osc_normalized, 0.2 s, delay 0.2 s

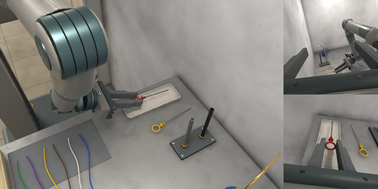R 320 -518 52, 89 -5 -46, -5 -100 0, 28. L 428 -106 521, -22 -97 -9, -97 22 4, 128. Camera 60 -1010 727, 32 56 -76, 87 -48 1

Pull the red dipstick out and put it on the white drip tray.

[-0.002, 0.012, -0.041, 0.003, -0.012, 0.014, 1.00, 0.000, 0.000, 0.000, 0.000, 0.000, 0.000, -1.00]
